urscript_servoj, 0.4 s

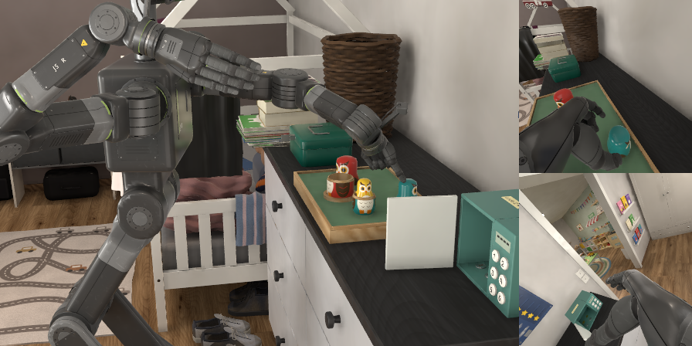R joints 87 129 -41 123 106 -59 93, 265 -480 491, 79 48 -38, 49 -87 -9, 96, tips 15 -12 123, 21 106 124, 4 106 125, -13 107 122, -28 104 102. L joints 85 -6 -96 52 48 -106 162, 611 36 119, 52 6 -85, 11 -99 0, 48, tips 15 -3 124, 15 -90 125, 6 -44 74, -10 -40 66, -21 -39 59. Torso joints 365. Camera 386 -1653 675, -7 95 -31, 100 7 -3
servoj([1.5190, 2.2486, -0.7099, 2.1396, 1.8542, -1.0226, 1.6303]) # right
rq_move(0) # right
set_thumb([0.015, -0.012, 0.123]) # right
set_index([0.021, 0.106, 0.124]) # right
set_middle([0.004, 0.106, 0.125]) # right
set_ring([-0.013, 0.107, 0.122]) # right
set_little([-0.028, 0.104, 0.102]) # right
servoj([1.4875, -0.1102, -1.6729, 0.9033, 0.8338, -1.8484, 2.8270]) # left
rq_move(126) # left
set_thumb([0.015, -0.003, 0.124]) # left
set_index([0.015, -0.090, 0.125]) # left
set_middle([0.006, -0.044, 0.074]) # left
set_ring([-0.010, -0.040, 0.066]) # left
set_little([-0.021, -0.039, 0.059]) # left
set_torso([0.365])

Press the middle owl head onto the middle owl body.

servoj([1.4544, -0.1467, -1.6857, 0.7971, 0.8096, -1.7848, 2.7945]) # left
rq_move(149) # left
set_thumb([0.015, -0.009, 0.124]) # left
set_index([0.015, -0.083, 0.125]) # left
set_ring([-0.010, -0.040, 0.065]) # left
set_little([-0.022, -0.039, 0.059]) # left
